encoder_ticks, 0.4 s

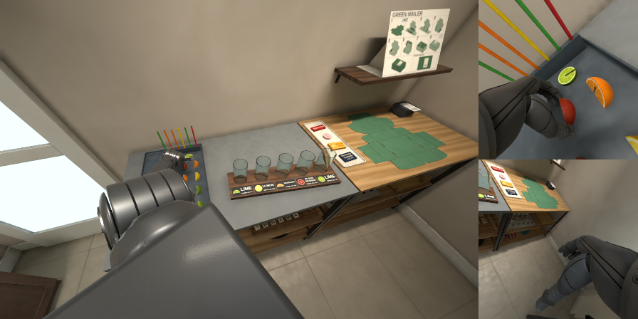R joints 34 121 -28 129 100 -48 28, 387 -391 1310, 0 0 -100, 100 0 0, 81, tips 13 -10 103, 18 89 104, 3 90 105, -11 90 102, -24 88 86. L joints -18 38 38 61 21 -41 35, 232 719 877, 1 1 -100, -32 -95 -1, 45, tips 13 -9 105, 20 -70 105, 5 -63 105, -9 -34 53, -18 -33 47. Torso joints 918. Base. Head 50 48. Camera 101 59 1586, 43 51 -74, 76 -64 0
2439,3426,1731,3512,3185,1499,2363,81,13,-10,103,18,89,104,3,90,105,-11,90,102,-24,88,86,1838,2477,2477,2746,2291,1582,2447,45,13,-9,105,20,-70,105,5,-63,105,-9,-34,53,-18,-33,47,918,0,0,2048,2615,2595

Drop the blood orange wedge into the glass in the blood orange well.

2440,3426,1730,3512,3186,1499,2362,81,13,-10,103,18,89,104,3,90,105,-11,90,102,-24,88,86,1782,2481,2521,2867,2302,1493,2464,28,13,-14,105,20,-67,105,5,-63,105,-9,-34,51,-17,-34,46,918,0,0,2048,2615,2595
